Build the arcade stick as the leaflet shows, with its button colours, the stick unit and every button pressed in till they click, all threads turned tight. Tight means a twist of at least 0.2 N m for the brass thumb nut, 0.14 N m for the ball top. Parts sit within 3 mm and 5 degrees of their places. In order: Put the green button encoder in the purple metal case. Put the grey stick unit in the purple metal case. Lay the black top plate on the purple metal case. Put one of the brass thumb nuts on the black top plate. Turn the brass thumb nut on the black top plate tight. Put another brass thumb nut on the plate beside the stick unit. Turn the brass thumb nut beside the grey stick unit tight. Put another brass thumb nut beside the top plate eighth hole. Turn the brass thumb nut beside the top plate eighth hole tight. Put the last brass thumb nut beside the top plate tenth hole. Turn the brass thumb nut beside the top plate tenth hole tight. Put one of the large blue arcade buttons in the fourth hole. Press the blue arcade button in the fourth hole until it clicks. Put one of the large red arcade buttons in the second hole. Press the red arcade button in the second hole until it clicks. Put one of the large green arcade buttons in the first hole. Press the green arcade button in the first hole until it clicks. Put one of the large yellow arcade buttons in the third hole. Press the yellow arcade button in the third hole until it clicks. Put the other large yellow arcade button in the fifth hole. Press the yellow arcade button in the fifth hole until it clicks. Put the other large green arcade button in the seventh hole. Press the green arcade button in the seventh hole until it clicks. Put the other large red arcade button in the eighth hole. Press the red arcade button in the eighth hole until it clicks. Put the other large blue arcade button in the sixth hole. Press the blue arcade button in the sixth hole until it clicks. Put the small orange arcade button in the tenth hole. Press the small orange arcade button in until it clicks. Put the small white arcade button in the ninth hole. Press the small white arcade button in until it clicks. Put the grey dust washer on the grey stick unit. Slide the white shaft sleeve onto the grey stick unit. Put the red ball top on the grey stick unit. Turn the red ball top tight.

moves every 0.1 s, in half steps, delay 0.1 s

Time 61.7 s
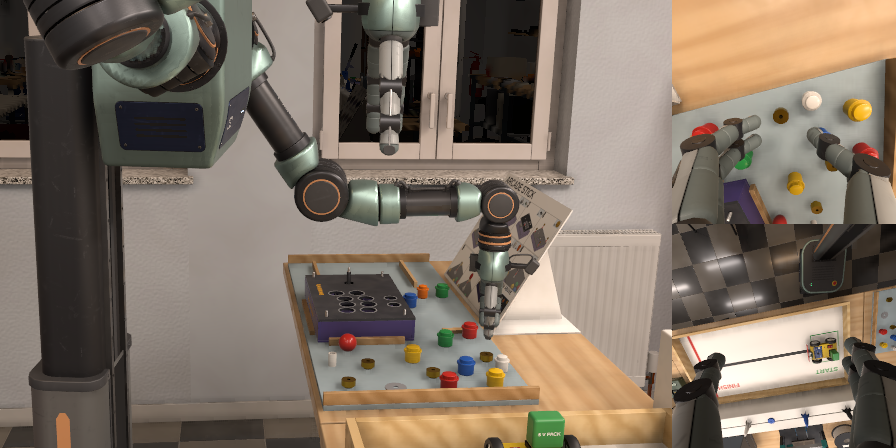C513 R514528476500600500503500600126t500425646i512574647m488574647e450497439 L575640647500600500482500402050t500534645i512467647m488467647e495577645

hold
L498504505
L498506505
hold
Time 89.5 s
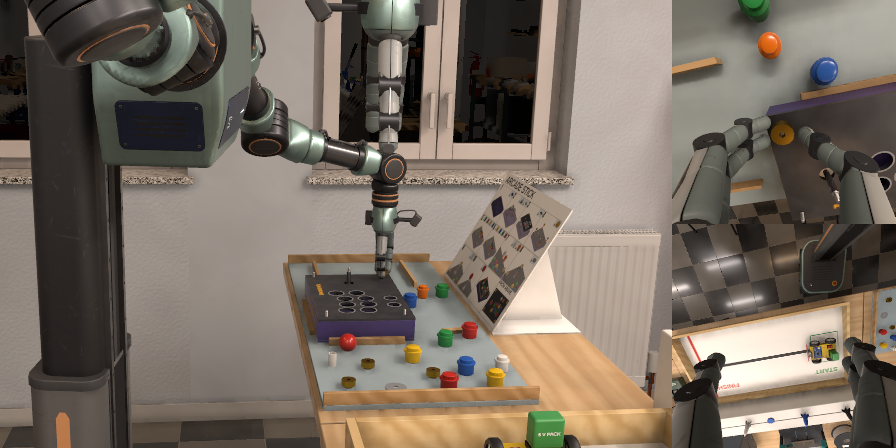C513 R514527477500600500503500600126t500425646i512574647m488574647e450497439 L529641740500600500498500400030t500524645i512477646m488477646e465557700

L500498500500380500500
L500498500500378500500
L500498500502376499500
L498498501502376499500
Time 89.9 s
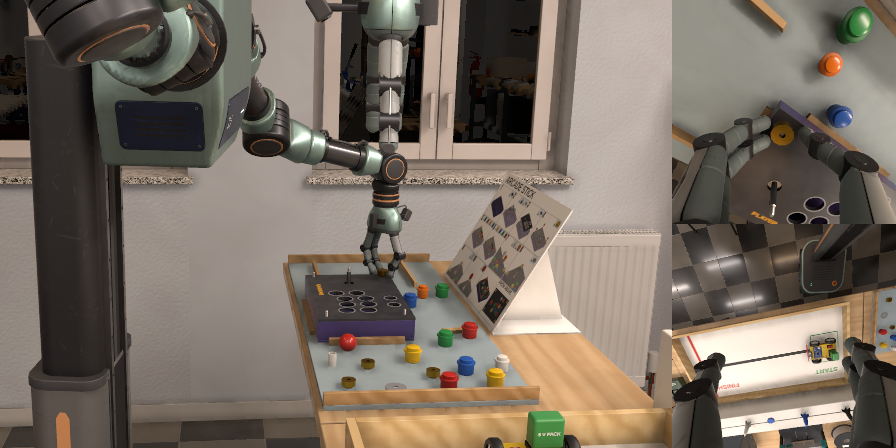C513 R514527477500600500503500600126t500425646i512574647m488574647e450497439 L530641740500600500574500432030t500524645i512477646m488477646e466557700

L498498501500380500500
L498498501499378498500
L498498501500412500500
L496498502500458500500
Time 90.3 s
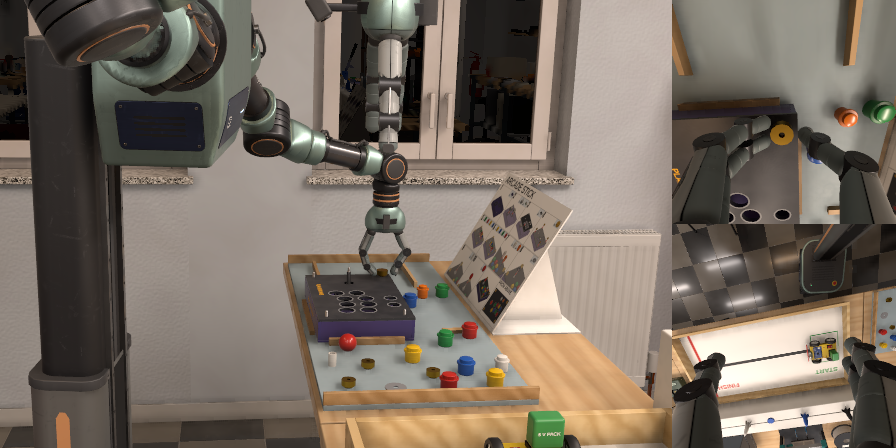C513 R514527477500600500503500600126t500425646i512574647m488574647e450497439 L530641741500600500599500512030t500524645i512477646m488477646e466557700

hold
L497498499
Lt500499500i500501500m500501500
L499496498500504500500t500496500i500505500m500505500
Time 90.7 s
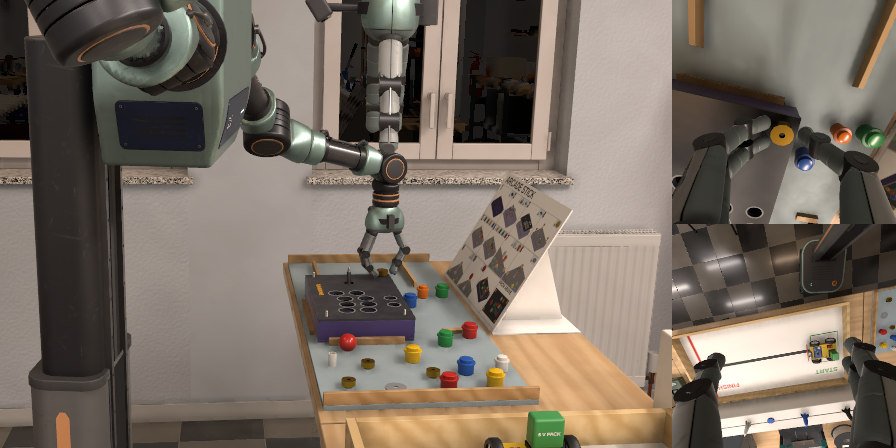C513 R514527477500600500503500600126t500425646i512574647m488574647e450497439 L530641741500600500595500530030t500524645i512477646m488477646e466557700

L499498498500508500500
L499498498500510500500t500496500i500505500
L497498499500510500500t500496500i500504500m500504500
L497498499500540500500t500496499i500503499m500503499
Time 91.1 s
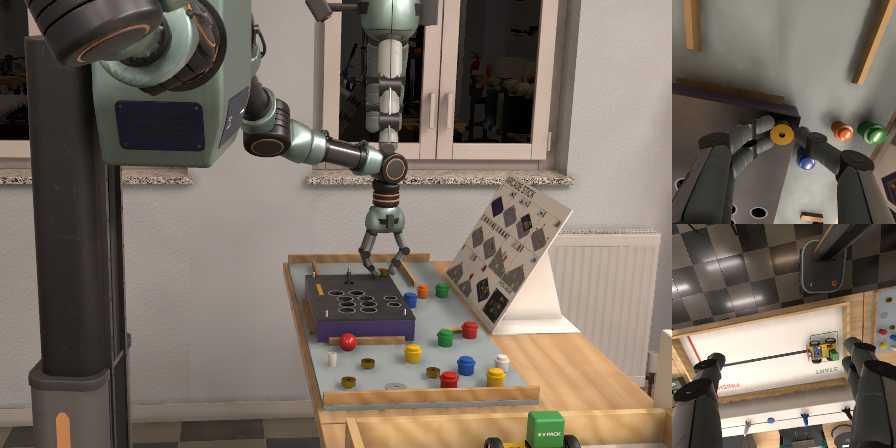C513 R514527477500600500503500600126t500425646i512574647m488574647e450497439 L530641741500600500597500525021t500520645i512482647m488482646e466557700

L499498498500584500500t500486494i500512495m500511496
L499498498500614500500t500480490i500517493m500516493
L499498498500622500500t500482491i500515494
L499496498500620500500t500479490i500517493m500517493
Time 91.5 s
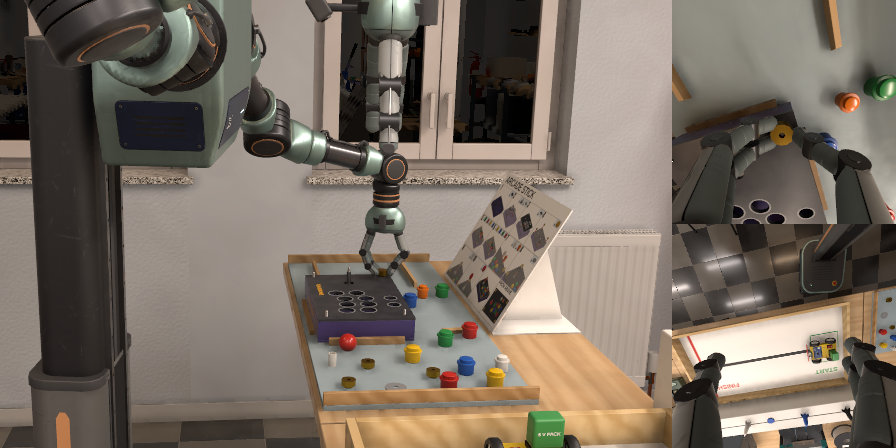C513 R514527477500600500503500600126t500425646i512574647m488574647e450497439 L530641740500600500594500467014t500516644i512485645m488485645e466557700

L499496498499620498500t500475487i500520491m500520491
L497496499499622498500t500473485i500521490m500522490
L497496499500622500500t500474486
L497496499500620500500t500475487i500520491m500521491
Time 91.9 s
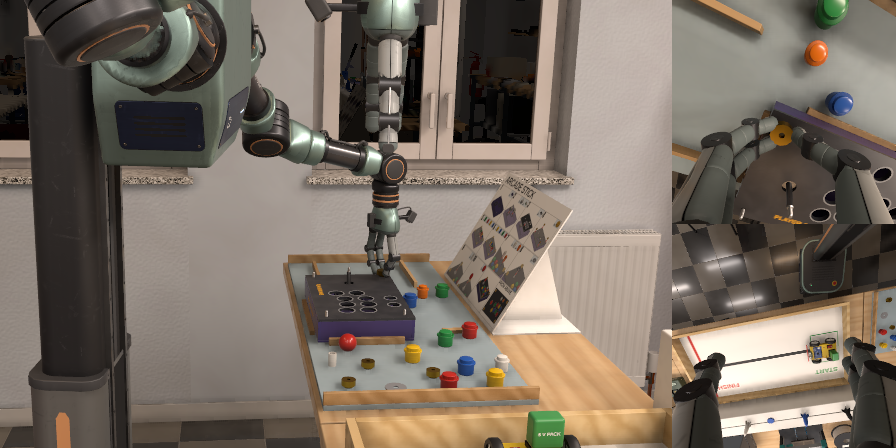C513 R514527477500600500503500600126t500425646i512574647m488574647e450497439 L530641740500600500537500407013t500515644i512485645m488485645e466557700

L497496499500624500500
L497496499499624498500
L497496499500622500500t500476487i500519491m500519491
L497496499500620500500
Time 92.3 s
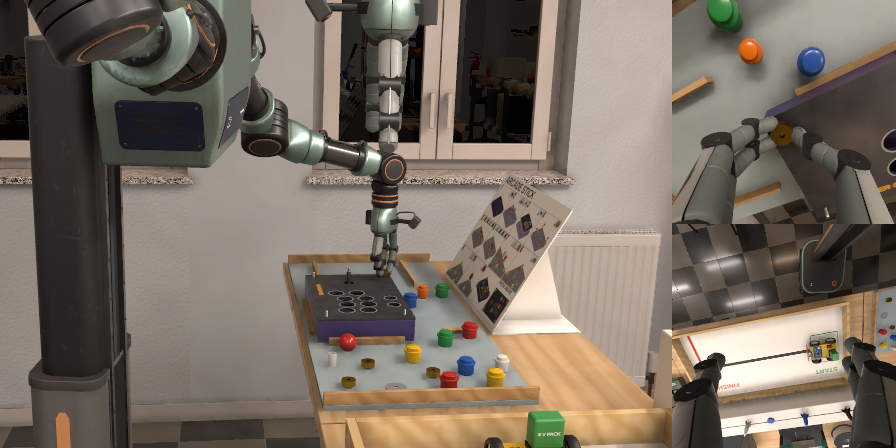C513 R514527477500600500502500600126t500425646i512574647m488574647e450497439 L529641740500600500455500411013t500515644i512485645m488485645e465557700

L497496499500624500500
L500496500500622500500
L500496500500620500500
L500496500500624500500
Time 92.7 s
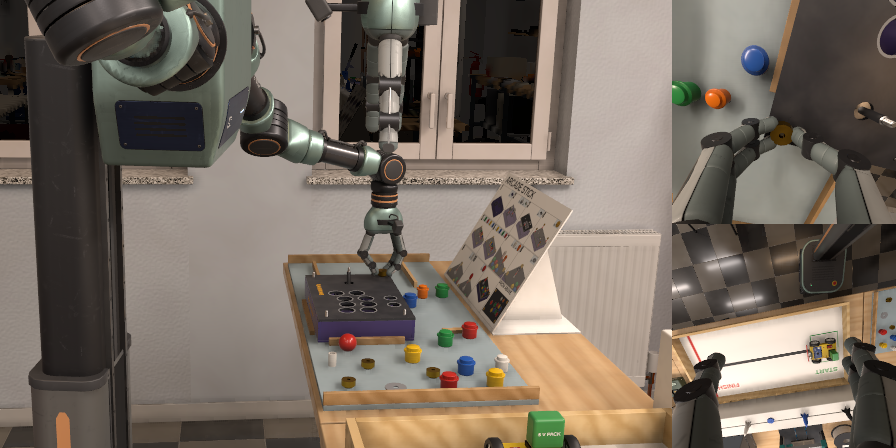C513 R514527477500600500503500600126t500425646i512574647m488574647e450496439 L529641740500600500403500476013t500516644i512486645m488485645e465557701

L500496500500622500500
L500496500500622500500
L499496498500622500500
L499496498500622500500m500520491
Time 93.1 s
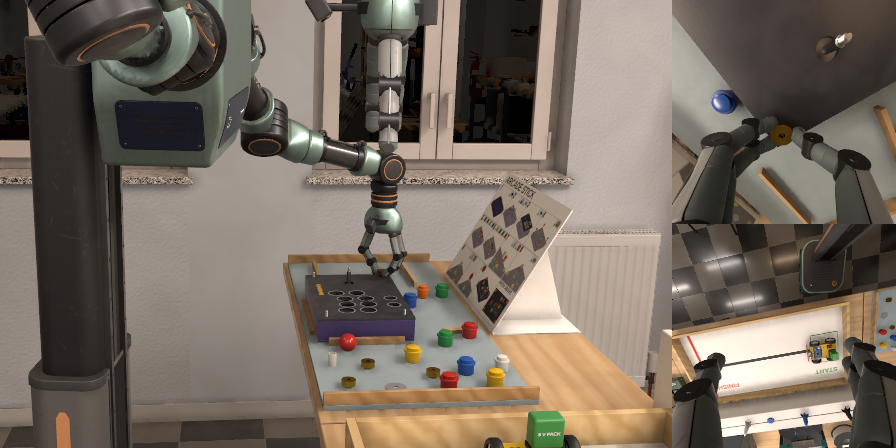C513 R514527477500600500503500600126t500425646i512574647m488574647e450496439 L529641741500600500418500557013t500515644i512486645m488485645e465557701

L499496498500624500500
L499496498500622500500
L501496497500620500500
L501496497501622502500
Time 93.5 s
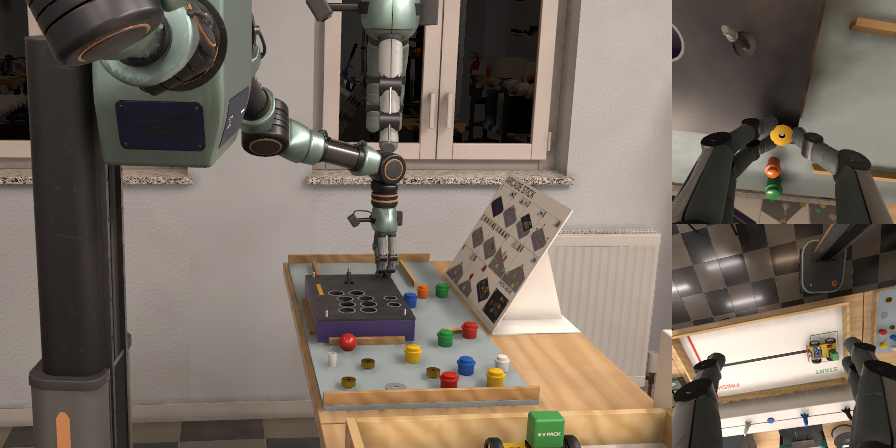C513 R514527477500600500503500600126t500425646i512574647m488574647e450497439 L529641741500600500490500600013t500515644i512485645m488486645e465557701

L499496498501620502500
L499496498500622500500
L499496498500602500500t500478489i500517493m500518492
L499496498500556500500t500476487i500519492m500520491
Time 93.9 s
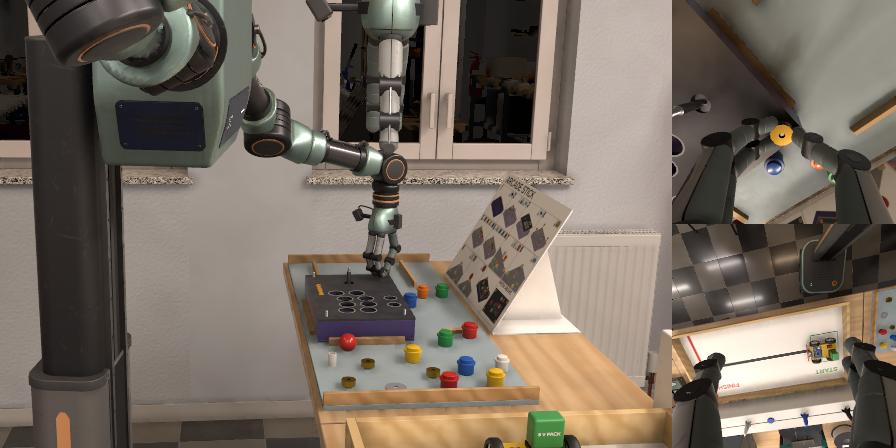C513 R514527477500600500503500600126t500425646i512574647m488574647e450497439 L530641741500600500568500573013t500515644i512485645m488485645e466557700

Lt500477488i500518493m500519492
Lt500483492i500514495m500514494
Lt500484493i500513495m500513495
hold
Lt500485493i500513495
L497496499
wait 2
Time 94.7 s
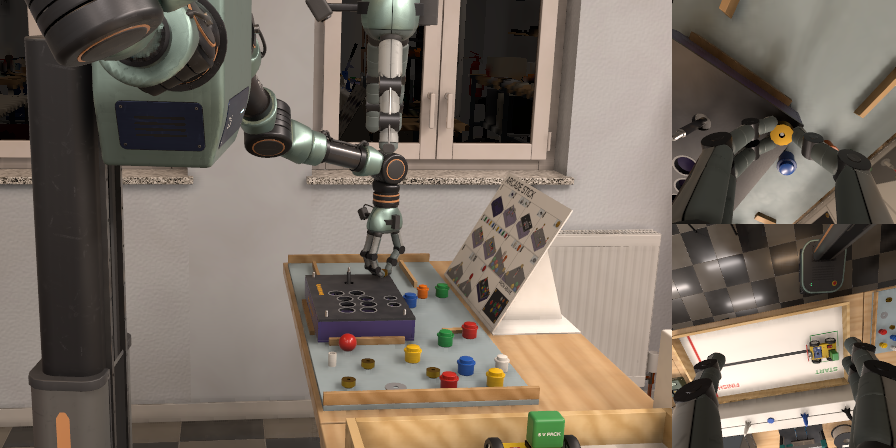C513 R514527477500600500502500600126t500425646i512574647m488574647e450497439 L530641741500600500578500563014t500516644i512485646m488485645e467557700

L499494498502498499500t500491497i500507498m500507498
L499494498500494500500t500499500i500501500m500501500
L499494498499490498500t500501500i500499500m500499500
L499494498499482498500t500502500i500498500m500498500
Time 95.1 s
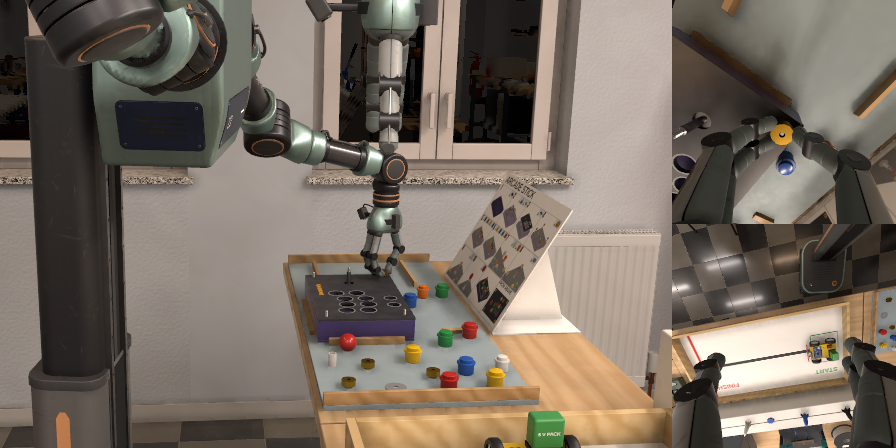C513 R514527477500600500503500600126t500425646i512574647m488574647e450497439 L530641741500600500576500565016t500517645i512484646m488484646e466557700

L497496499500446500500t500503499i500497499m500497499
L497498499500408500500i500497499
L497498499500384500500t500502500
L496498500500378500500t500501500
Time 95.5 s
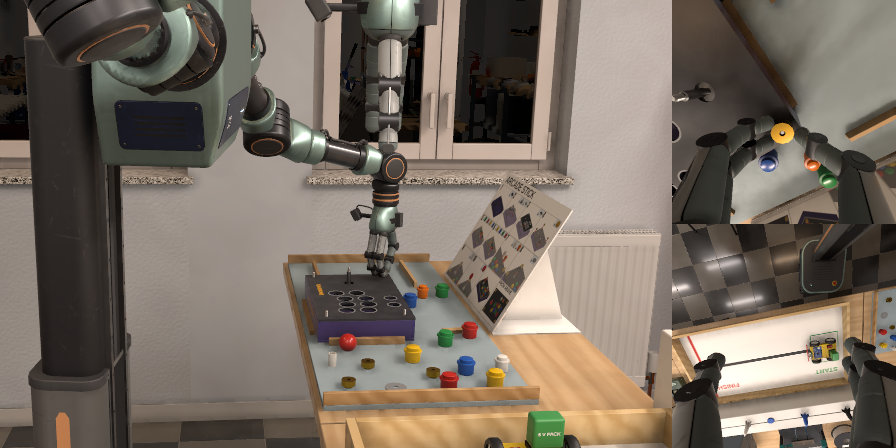C513 R514527477500600500503500600126t500425646i512574647m488574647e450497439 L530641741500600500540500591022t500520644i512481645m488481645e466557700

L496498500500376500500i500499500m500499500
L496498500500378500500t500502501i500498501m500498501
L495498498500378500500i500498501m500497501
L495498498500378500500t500503501i500498501
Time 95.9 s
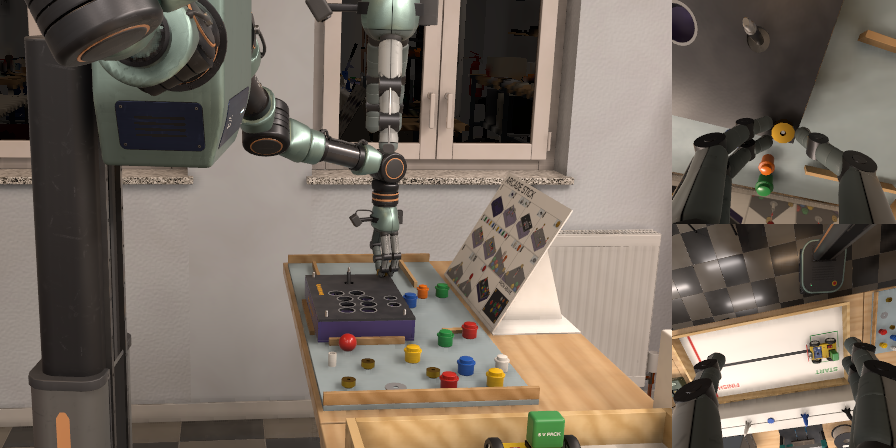C513 R514527477500600500503500600126t500425646i512574647m488574647e450497439 L530641741500600500456500590025t500521644i512479646m488480646e466557700

L496498497500380500500
L496498497500378500500i500499500
L496498497500380500500
L499498498500380500500i500499500m500499500
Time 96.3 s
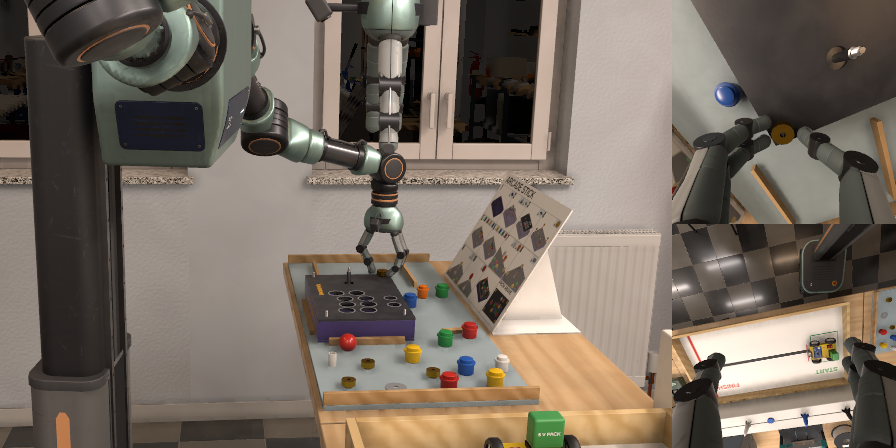C513 R514527477500600500503500600126t500425646i512574647m488574647e450497439 L529641740500600500404500527029t500523645i512478646m488478646e465557701

L499498498500376500500
L498498496500378500500
L498498496500378500500
L499498498502380499500
